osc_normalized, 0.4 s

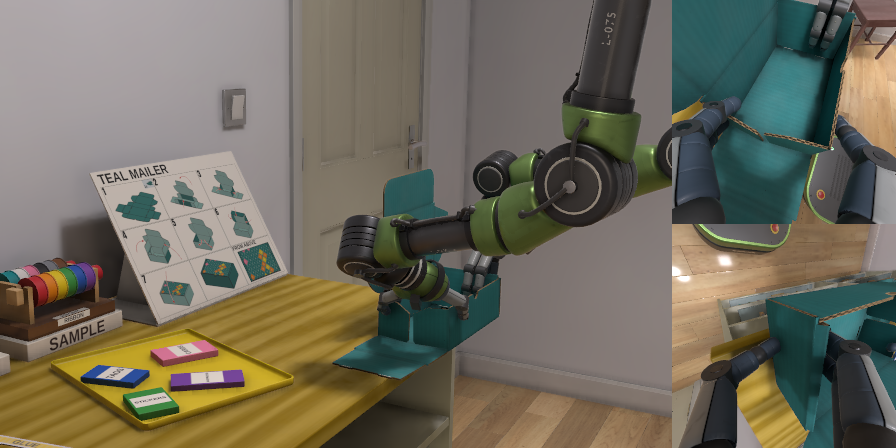R 446 -153 34, 0 49 -87, -10 87 49, 14, tips 0 -11 141, 12 20 146, -12 19 147. L 437 45 62, 30 -73 -61, -93 -35 -4, 104, tips 0 60 145, 12 -54 147, -12 -69 144. Base. Camera -248 1217 478, 59 -78 -20, -80 -60 1

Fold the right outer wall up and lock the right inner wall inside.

[-0.003, 0.010, -0.004, -0.395, -0.027, -0.022, 1.00, 0.000, 0.006, -0.010, 0.000, -0.013, -0.018, 0.000, -0.019, -0.012, 0.000, 0.000, 0.000, 0.000, 0.000, 0.000, -0.41, 0.000, 0.000, 0.000, 0.000, 0.000, 0.000, 0.000, 0.000, 0.000, 0.000, 0.000, 0.000]
